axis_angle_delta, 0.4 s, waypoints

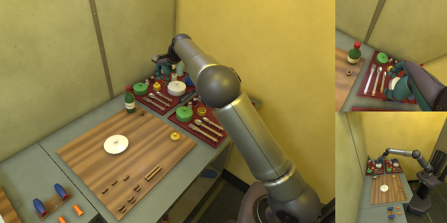R 597 -396 163, -3 -1 -100, 84 -55 -2, 38, tips 15 20 124, 24 73 125, 7 73 125, -10 40 66, -21 39 60. Base. Camera 256 357 707, 29 -69 -67, -92 -40 1

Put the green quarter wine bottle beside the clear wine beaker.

position: 12.1 9.4 1.2; rotation: 0.06 -0.93 0.36 1.3; thumb: 0.0 0.0 0.0; index: 0.0 0.0 0.1; middle: 0.0 0.1 0.0; ring: 0.0 0.1 0.0; little: 0.0 0.0 0.0
